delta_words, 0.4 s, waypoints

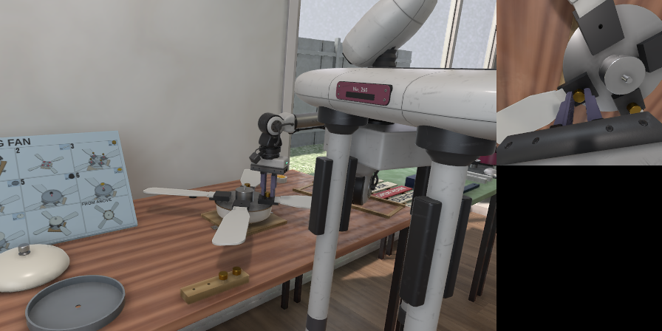R 80 384 1132, 1 100 3, -92 0 38, 20. Base. Camera 490, 1 25 97, 100 -4 0

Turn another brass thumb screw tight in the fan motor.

R left 1 ccw 17 tipleft 1 open 15 B500500500
